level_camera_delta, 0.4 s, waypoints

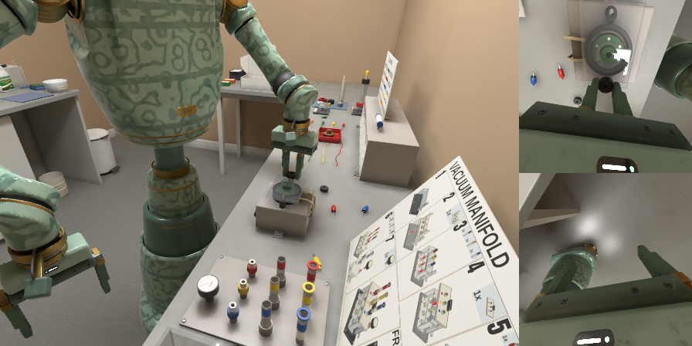R -325 445 320, 0 100 0, -71 0 -70, 110. L 94 367 671, 1 100 1, -89 0 45, 25. Base. Camera 1282, 1 48 88, 100 -2 0

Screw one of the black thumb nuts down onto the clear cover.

R499500499 L498500495499610501494 B500500500
